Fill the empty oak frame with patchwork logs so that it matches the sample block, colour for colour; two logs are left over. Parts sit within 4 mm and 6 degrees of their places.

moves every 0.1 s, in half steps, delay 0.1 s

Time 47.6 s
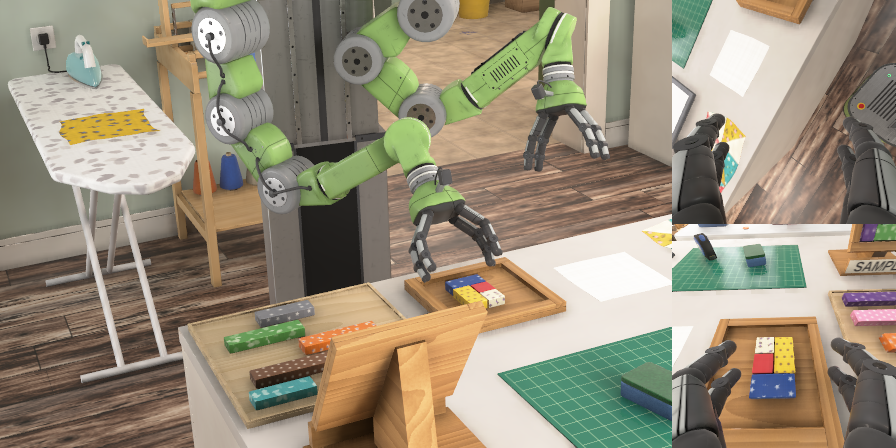C523 R539697667529563427407500463106t518439647i518561647m482561647r482439647e465691754 L600683749501588452427533559126t518574647i518426647m482426647r482574647e535669793

R427482428495500498500
R424486427
R424488427496500497500
R426492426495500498500
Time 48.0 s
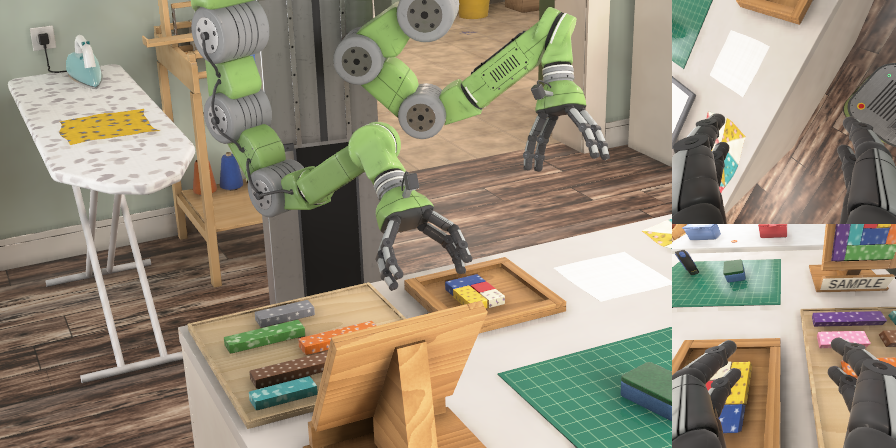C523 R525693652530560426407500463106t518439647i518561647m482561647r482439647e461691750 L600683749501588452427533559126t518574647i518426647m482426647r482574647e535669793

R425494424
R425496424497502499500
R426498426496502497500
R424502427495502498500
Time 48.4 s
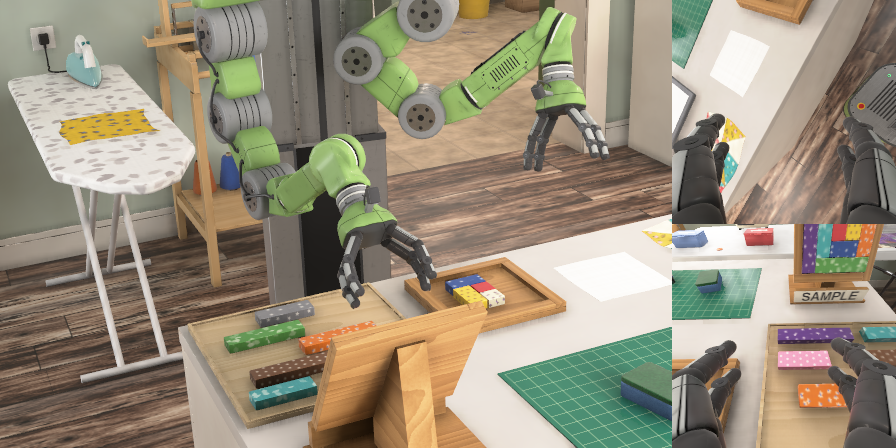C523 R509691635530558424407500463106t518439647i518561647m482561647r482439647e457690743 L600683749501588452427533559126t518574647i518426647m482426647r482574647e535669793

R424500427
R426500426496500500500
R426504426495500498500
R426508426
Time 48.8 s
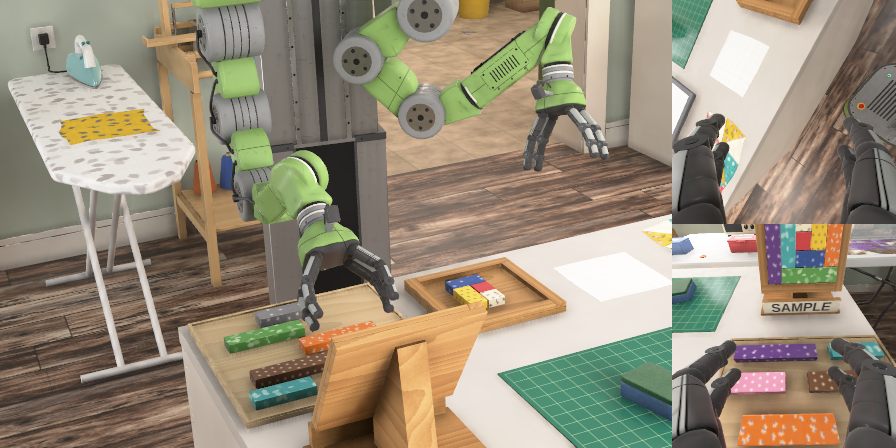C523 R493692618531556423407500463106t518439647i518561647m482561647r482439647e453687735 L600683749501588452427533559126t518574647i518426647m482426647r482574647e535669793

R426508426495500498500
R429510428495500498500
R433514436495502498500
R447518451495502498500
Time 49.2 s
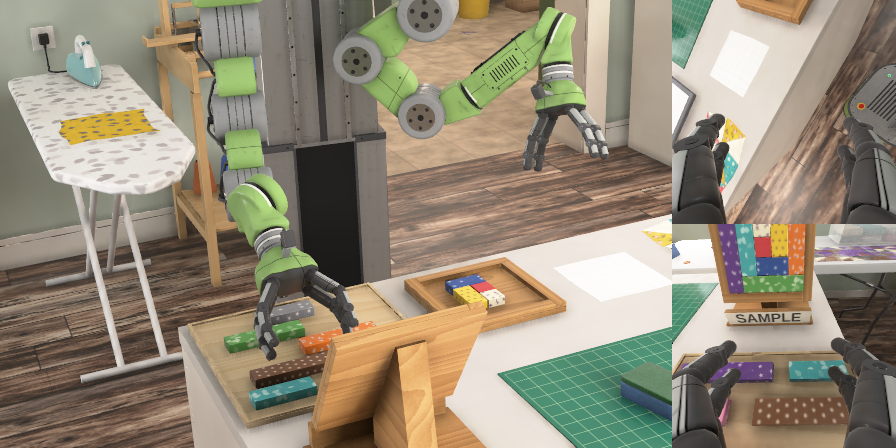C523 R478694602532553421407500463106t518439647i518561647m482561647r482439647e448683725 L600683749501588452427533559126t518574647i518426647m482426647r482574647e535669793

R462520466495502498500
R480514483
R495504496
R501500502
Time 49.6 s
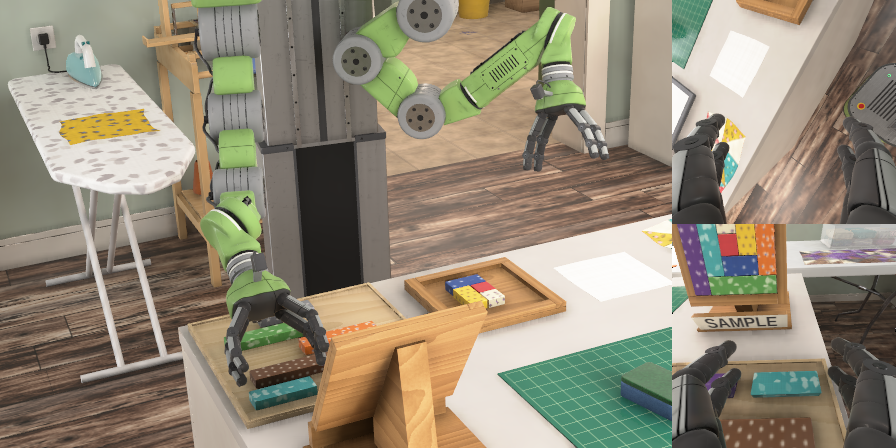C523 R469698593532550419407500464106t518439647i518561647m482561647r482439647e445681720 L600683749501588452427533559126t518574647i518426647m482426647r482574647e535669793

hold
hold
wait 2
R501498502
R504498503
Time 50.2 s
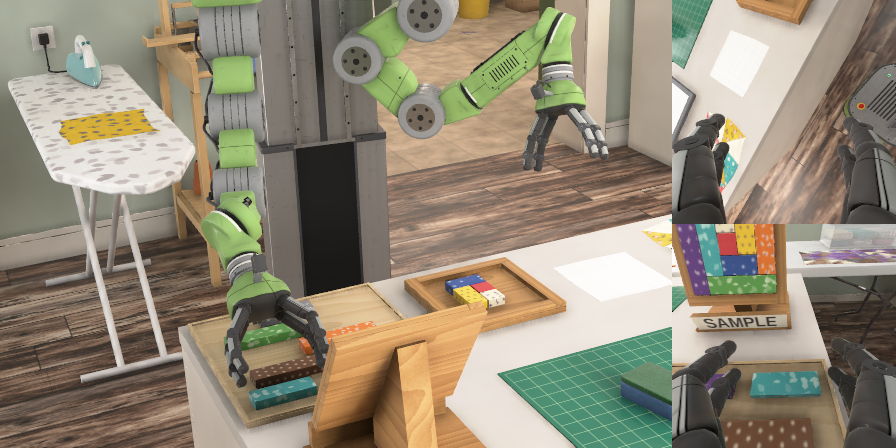C523 R469698593531550419407500464106t518439647i518561647m482561647r482439647e445681720 L600683749501588452427533559126t518574647i518426647m482426647r482574647e535669793

hold
hold
hold
R496516502500498500500
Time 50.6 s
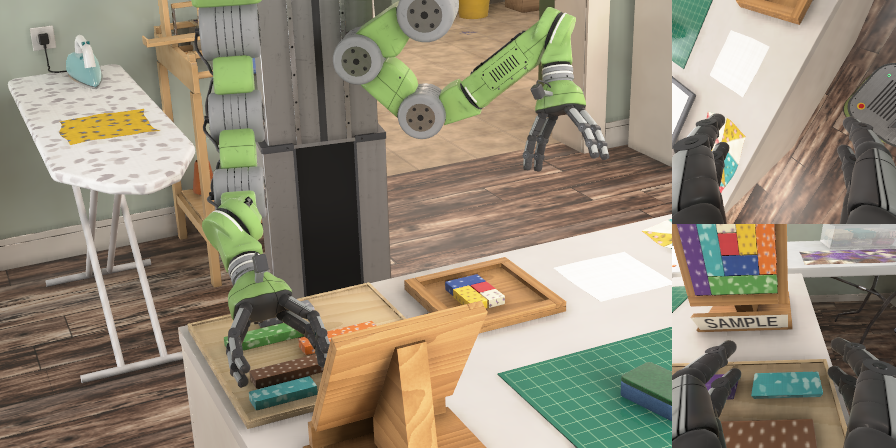C523 R470698593531550419407500464106t518439647i518561647m482561647r482439647e445681720 L600683749501588452427533559126t518574647i518426647m482426647r482574647e535669793

R496532502
R496536502500498500500
R499528503
R499516503
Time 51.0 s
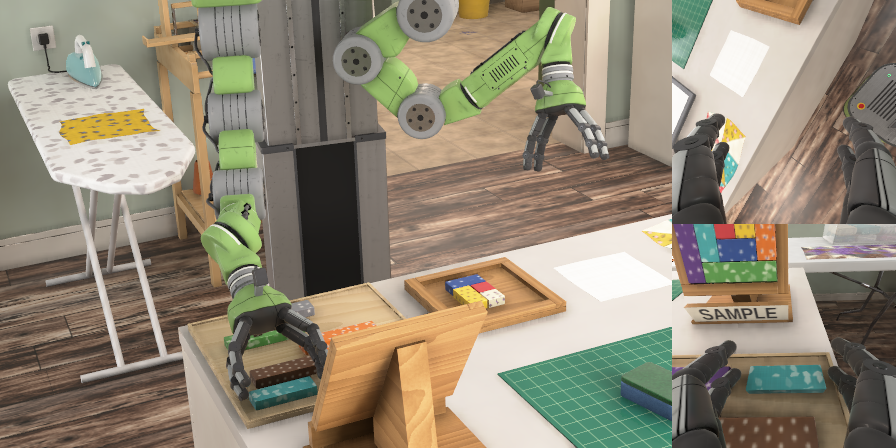C523 R469704593532550420407500462106t518439647i518561647m482561647r482439647e445682720 L600683749501588452427533559126t518574647i518426647m482426647r482574647e535669793

hold
hold
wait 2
Rt500507500i500496500m500495500r500504500
hold
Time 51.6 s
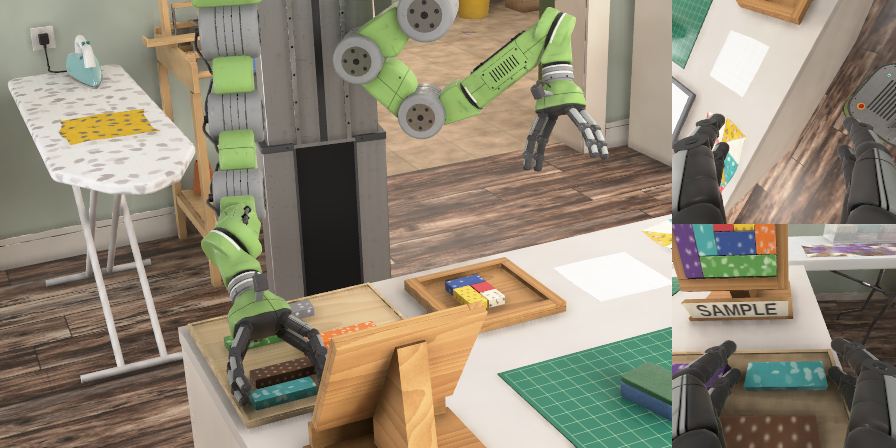C523 R469706593532550420407500462105t518439647i518561647m482561647r482439647e445682721 L600683749501588452427533559126t518574647i518426647m482426647r482574647e535669793

Rt500505500m500495500r500504500
Rt500501500i500496500m500497500r500504500
hold
Rt500501500i500495500m500493500r500506500
Rt500512501i500479500m500477500r500522500
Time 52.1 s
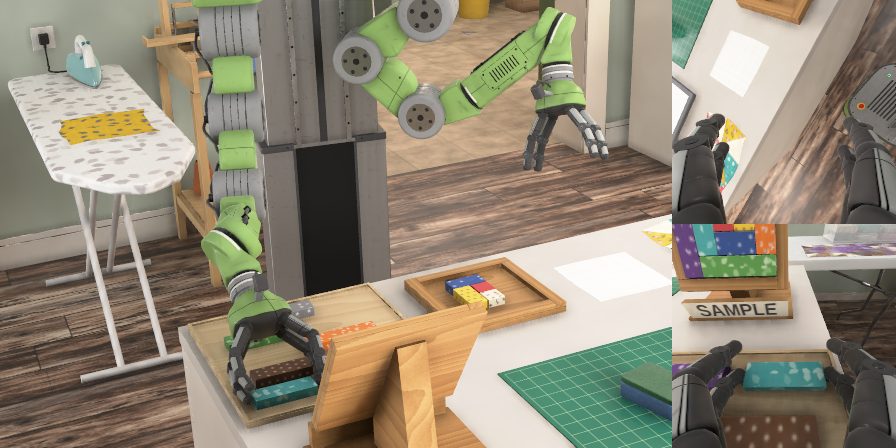C523 R469706593532550420407500462094t518446647i518555647m482555647r482445647e445682721 L600683749501588452427533559126t518574647i518426647m482426647r482574647e535669793

Rt500523499i500465497m500462496r500537497
R499492503t500497499i500506499m500501500r500499500
R499480503t500488499i500518500m500502500r500499500
R505470506500496500500m500502500
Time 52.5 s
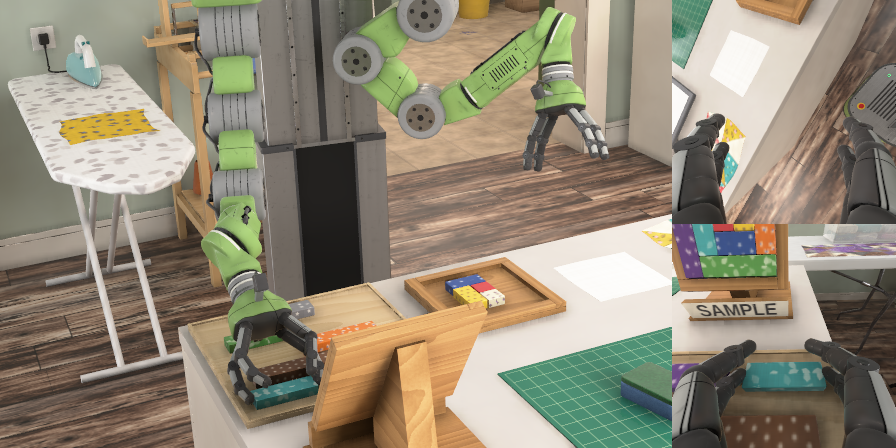C523 R469705593532550420407500462057t518460647i518533647m482553647r482446647e445682721 L600683749501588452427533559126t518574647i518426647m482426647r482574647e535669793

R514466513500488500500
R524468524500480500500r500501500
R535472534500470500500
R549476542500464500500m500499500r500502500
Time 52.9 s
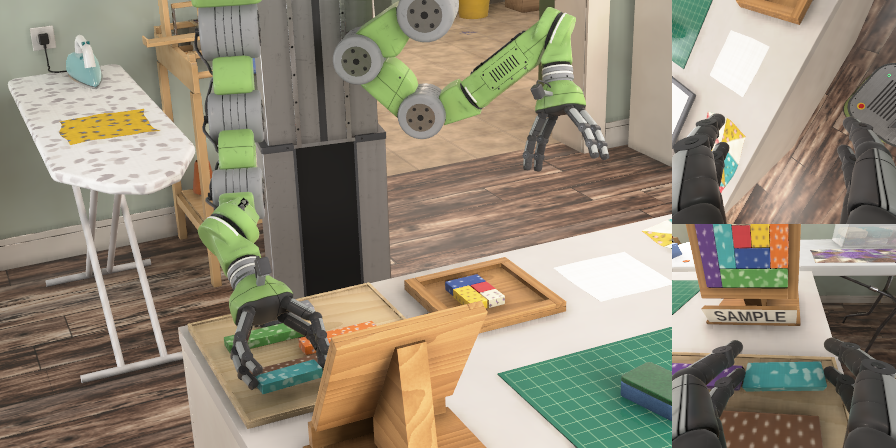C523 R472699596539550423410500455091t518446646i518553647m482555647r482445647e445681721 L600683749501588452427533559126t518574647i518426647m482426647r482574647e535669793

R559480553500462500500
R567484560499462498500
R574488565500462500500m500498500
R581488569500462500500
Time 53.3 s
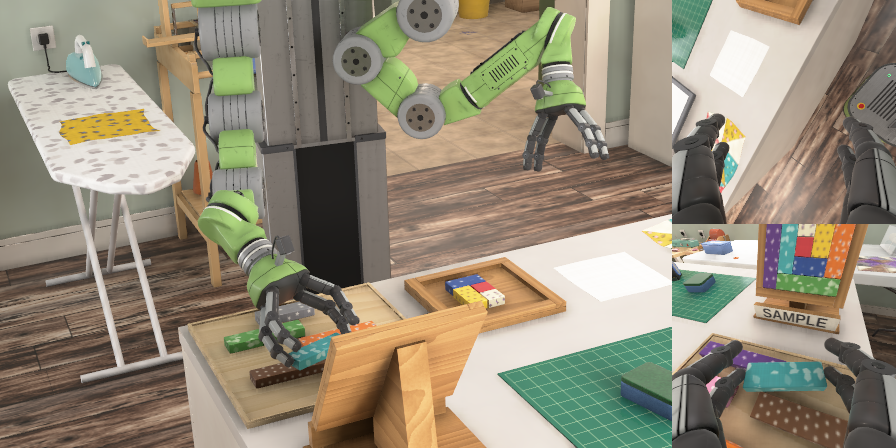C523 R485695607557550435425500434091t518446646i518554647m482555647r482445646e445682723 L600683749501588453427533559126t518574647i518426647m482426647r482574647e535669793

R583490570502464499500r500502500
R581494570502466499500m500498500
R581496570500466500500
R582498572500466500500m500497500
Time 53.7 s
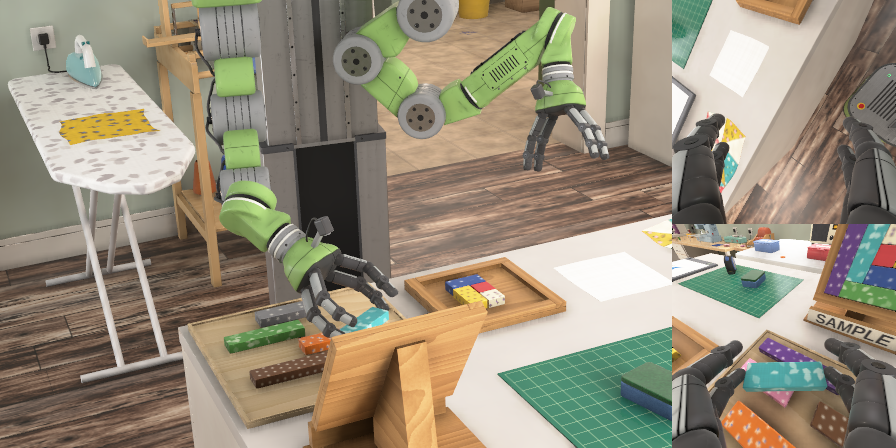C523 R502693621571550451444500417091t518446646i518554647m482555646r482446646e448683726 L600683749501588452427533559126t518574647i518426647m482426647r482574647e535669793

R581496570502468499500
R581500570502468499500
R581502570502468499500
R581502570499468498500
